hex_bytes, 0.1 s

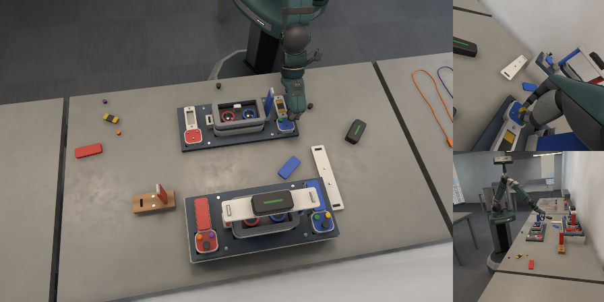R 224 754 442, -1 100 -4, 12 -4 -99, 3, tips 15 32 124, 16 57 126, 7 45 63. Base. Camera 826, 3 92 39, 100 -3 0

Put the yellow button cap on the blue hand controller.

8097F780F8087F67F6FFF800800800800800800800800800800800800
